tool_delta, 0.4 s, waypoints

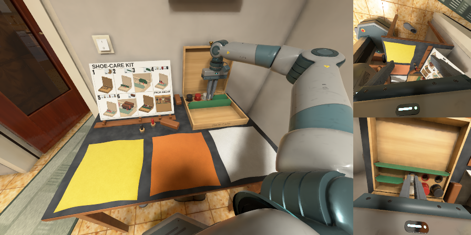R 205 385 636, 0 100 0, -99 0 -14, 12. L -526 177 231, 45 87 22, -45 0 89, 128. Head -26 41. Camera 459, 0 66 75, 100 0 0

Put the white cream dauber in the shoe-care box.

R500500509500500500495 L500500500500500500500
